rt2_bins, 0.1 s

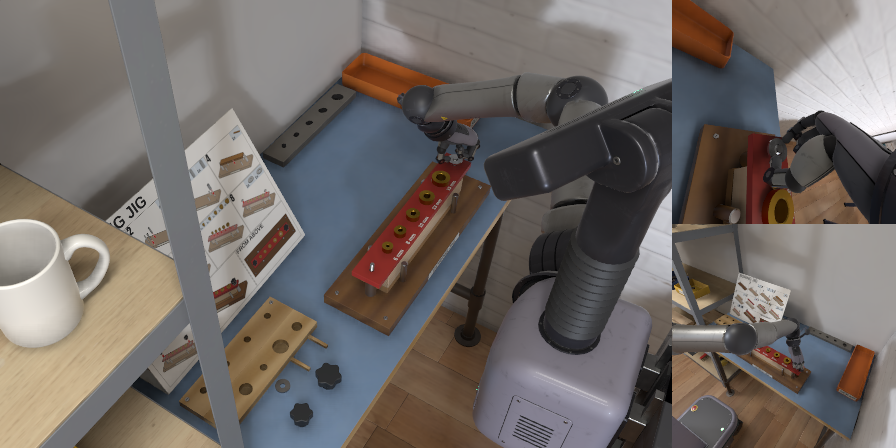R 360 -535 102, 0 0 -100, -70 -71 0, 14, tips 14 21 91, 14 56 92, 5 38 54, -8 35 49. Base. Camera 65 543 1113, 31 -59 -74, -88 -47 0

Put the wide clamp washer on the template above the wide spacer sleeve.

0 128 128 127 128 128 128 255 128 128 128 128 128 128 128 128 128 128 128 128 128 128 128
